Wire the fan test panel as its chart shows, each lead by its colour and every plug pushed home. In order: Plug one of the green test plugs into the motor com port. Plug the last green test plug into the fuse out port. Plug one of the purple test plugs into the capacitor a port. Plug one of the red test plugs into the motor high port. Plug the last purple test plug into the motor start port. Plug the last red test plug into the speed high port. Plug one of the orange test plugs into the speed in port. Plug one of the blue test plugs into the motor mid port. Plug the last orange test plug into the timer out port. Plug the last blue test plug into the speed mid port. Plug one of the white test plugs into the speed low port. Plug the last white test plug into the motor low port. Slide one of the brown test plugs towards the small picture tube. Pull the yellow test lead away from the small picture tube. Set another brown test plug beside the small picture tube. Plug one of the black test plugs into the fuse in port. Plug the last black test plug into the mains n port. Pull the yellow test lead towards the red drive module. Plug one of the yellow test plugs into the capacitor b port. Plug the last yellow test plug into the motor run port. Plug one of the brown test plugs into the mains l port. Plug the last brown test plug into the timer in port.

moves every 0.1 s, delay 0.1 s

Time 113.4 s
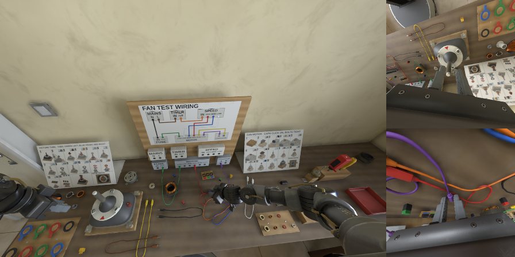C542 R529715339457582538434500425017e608623293 L383632294509598518409501541028e340556235

hold
hold
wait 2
R502494501
R501485502500502499500
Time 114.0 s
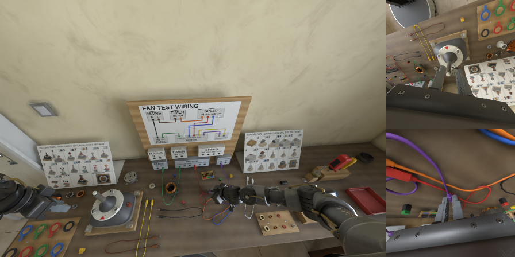C542 R528715339457582538434500425011e608623293 L383632294509598518409501541028e340556235

R497471504501505499500
R493462504502509498500
R487460507502515497500e498496507
R483463511502519498500e487501510
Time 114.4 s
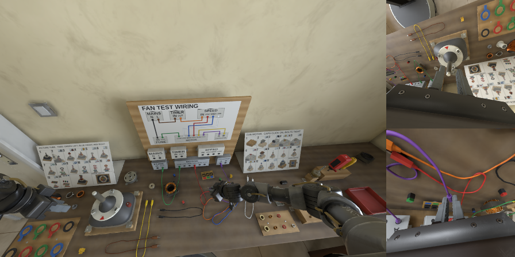C542 R528707340460582541430502428011e611620294 L383632293509598518409501541028e340556235

R480470520501522499500
R482478527499523500500
R488489533498524502500
R496498536498523503500
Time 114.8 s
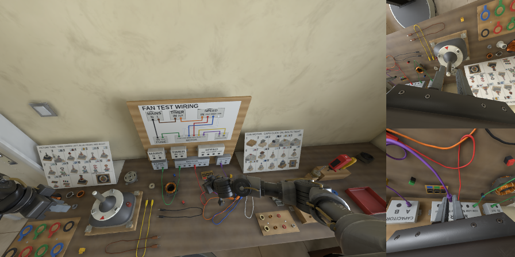C542 R521693348477582552412504454011e603622298 L383632294509598518409501541028e340556235

R504509537500522503500e475507506
R509515537502520502500e478503508
R509518532503514501500e481501508
R506517527502508501500e483500507
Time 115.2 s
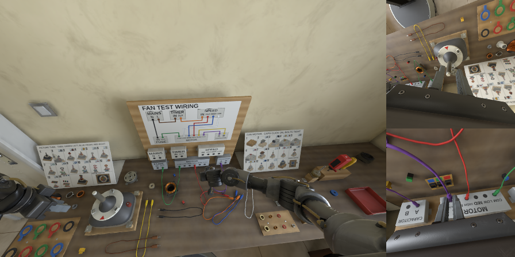C542 R520694360489582556402501480011e592625300 L383632294509598518409501541028e340556235

R503514520502504500500
R502509514
R500505508
R501502504
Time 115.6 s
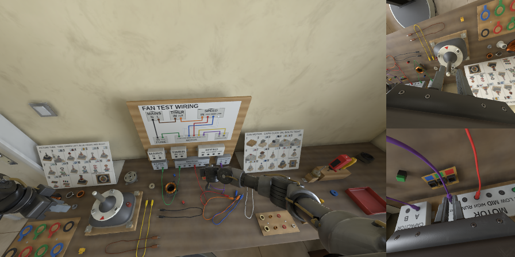C542 R523701371495580559400501491011e586625302 L383632293509598518409501541028e340556235

R500501501
hold
hold
hold
R500502501500500501500
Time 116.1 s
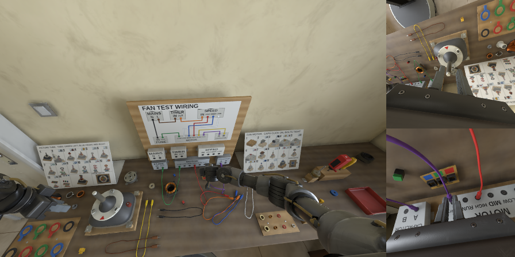C542 R523701372495580559400501491011e585625303 L383632293509598518409501541028e340556235

R500503503
R499504506
R498503508
R499502509
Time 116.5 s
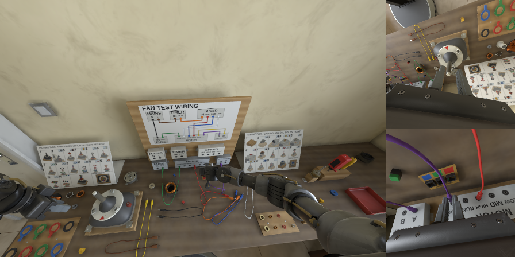C542 R522703374495580559400500491011e584625303 L383632294509598518409500541028e340556235

R499500509
R499500511
R499500513
R499500517
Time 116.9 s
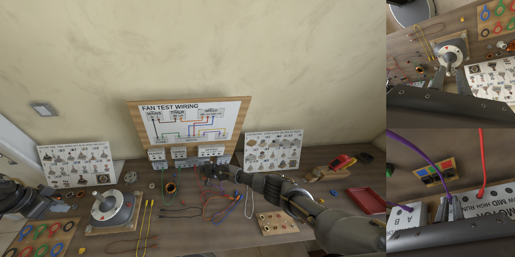C542 R522703378495580559400500491011e582625305 L383632294509598518409501541028e340556235

R499499521
R499499519
hold
R500499515
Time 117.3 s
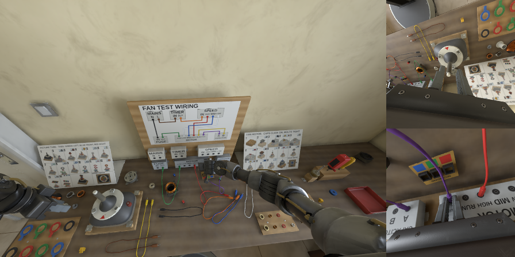C542 R521703382495582557400501490010e578624308 L383632294509598519409500541028e340556237

hold
hold
R500499508
R500500502
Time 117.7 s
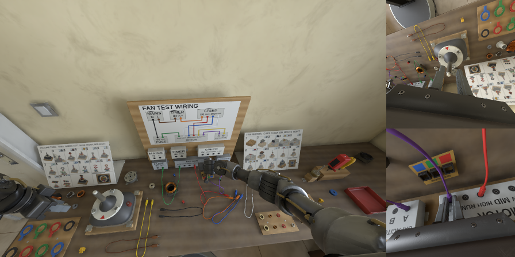C542 R521703382495582557400500491010e578624308 L383632294509598518409500541028e340556236

R500500499
R500500497502500501519
hold
hold
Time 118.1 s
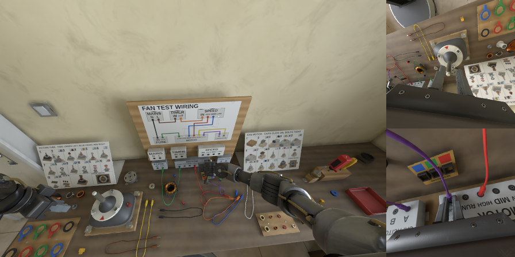C542 R521703380495580559400500491014e580625305 L383632293509598518409501541028e340556235

hold
hold
hold
hold
